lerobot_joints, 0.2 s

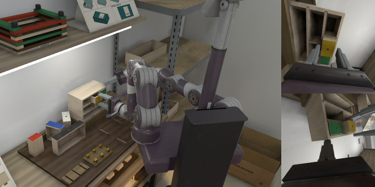R joints -29 91 -11 23 -108 -58 88, 581 305 235, 1 93 -38, -100 1 0, 0. L joints 1 29 60 96 41 -93 -87, 473 345 188, 74 68 -1, 1 0 100, 51. Torso joints 754. Base. Camera -866 490 1042, 83 -23 -51, -22 -97 8
{"right_j1.pos": -29.0, "right_j2.pos": 91.2, "right_j3.pos": -11.0, "right_j4.pos": 22.7, "right_j5.pos": -108.5, "right_j6.pos": -58.1, "right_j7.pos": 88.4, "right_grip.pos": 0, "left_j1.pos": 1.3, "left_j2.pos": 29.4, "left_j3.pos": 60.1, "left_j4.pos": 95.6, "left_j5.pos": 41.4, "left_j6.pos": -93.5, "left_j7.pos": -86.7, "left_grip.pos": 55, "t1.pos": 754.2, "forward.pos": 0.0, "left.pos": 0.0, "turn_left.pos": 0.0}

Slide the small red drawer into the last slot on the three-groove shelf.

{"right_j1.pos": -29.1, "right_j2.pos": 93.6, "right_j3.pos": -12.2, "right_j4.pos": 20.1, "right_j5.pos": -110.2, "right_j6.pos": -58.5, "right_j7.pos": 90.8, "right_grip.pos": 0, "left_j1.pos": 1.1, "left_j2.pos": 29.3, "left_j3.pos": 60.1, "left_j4.pos": 95.8, "left_j5.pos": 41.6, "left_j6.pos": -93.5, "left_j7.pos": -86.7, "left_grip.pos": 55, "t1.pos": 753.9, "forward.pos": 0.0, "left.pos": 0.0, "turn_left.pos": 0.0}
